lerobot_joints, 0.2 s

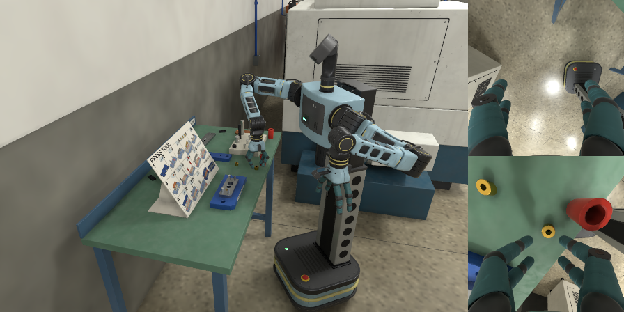R joints 100 44 -120 129 -99 64 88, 341 -120 906, 1 6 -100, -100 6 0, 38, tips 19 -27 131, 19 27 131, -19 27 131, -19 -27 131. L joints 121 110 -99 119 -89 113 -80, 299 482 1080, 0 0 -100, 0 -100 0, 112, tips 19 66 131, 19 -66 131, -19 -66 131, -19 66 131. Torso joints 734. Base. Camera 882 1248 1738, -26 -84 -47, -95 31 -3
{"right_j1.pos": 100.2, "right_j2.pos": 44.0, "right_j3.pos": -120.0, "right_j4.pos": 128.7, "right_j5.pos": -99.0, "right_j6.pos": 64.3, "right_j7.pos": 88.2, "right_grip.pos": 34, "right_thumb_x.pos": 18.8, "right_thumb_y.pos": -26.9, "right_thumb_z.pos": 131.2, "right_index_x.pos": 18.6, "right_index_y.pos": 27.1, "right_index_z.pos": 131.0, "right_middle_x.pos": -18.6, "right_middle_y.pos": 27.0, "right_middle_z.pos": 130.7, "right_ring_x.pos": -18.6, "right_ring_y.pos": -27.2, "right_ring_z.pos": 130.7, "left_j1.pos": 120.9, "left_j2.pos": 109.6, "left_j3.pos": -99.0, "left_j4.pos": 119.1, "left_j5.pos": -89.0, "left_j6.pos": 112.5, "left_j7.pos": -79.5, "left_grip.pos": 100, "left_thumb_x.pos": 18.6, "left_thumb_y.pos": 66.1, "left_thumb_z.pos": 131.1, "left_index_x.pos": 18.6, "left_index_y.pos": -66.1, "left_index_z.pos": 131.0, "left_middle_x.pos": -18.6, "left_middle_y.pos": -66.1, "left_middle_z.pos": 131.0, "left_ring_x.pos": -18.6, "left_ring_y.pos": 66.1, "left_ring_z.pos": 131.0, "t1.pos": 734.0, "forward.pos": 0.0, "left.pos": 0.0, "turn_left.pos": 0.0}

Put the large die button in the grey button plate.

{"right_j1.pos": 98.9, "right_j2.pos": 44.0, "right_j3.pos": -121.1, "right_j4.pos": 128.7, "right_j5.pos": -101.1, "right_j6.pos": 63.3, "right_j7.pos": 88.8, "right_grip.pos": 29, "right_thumb_x.pos": 18.8, "right_thumb_y.pos": -22.9, "right_thumb_z.pos": 130.7, "right_index_x.pos": 18.6, "right_index_y.pos": 22.1, "right_index_z.pos": 130.4, "right_middle_x.pos": -18.6, "right_middle_y.pos": 22.5, "right_middle_z.pos": 130.2, "right_ring_x.pos": -18.6, "right_ring_y.pos": -22.7, "right_ring_z.pos": 130.2, "left_j1.pos": 120.9, "left_j2.pos": 109.6, "left_j3.pos": -99.0, "left_j4.pos": 119.1, "left_j5.pos": -89.0, "left_j6.pos": 112.5, "left_j7.pos": -79.5, "left_grip.pos": 100, "left_thumb_x.pos": 18.6, "left_thumb_y.pos": 66.1, "left_thumb_z.pos": 131.0, "left_index_x.pos": 18.6, "left_index_y.pos": -66.1, "left_index_z.pos": 131.0, "left_middle_x.pos": -18.6, "left_middle_y.pos": -66.1, "left_middle_z.pos": 131.0, "left_ring_x.pos": -18.6, "left_ring_y.pos": 66.1, "left_ring_z.pos": 131.0, "t1.pos": 734.0, "forward.pos": 0.2, "left.pos": 0.0, "turn_left.pos": 0.0}
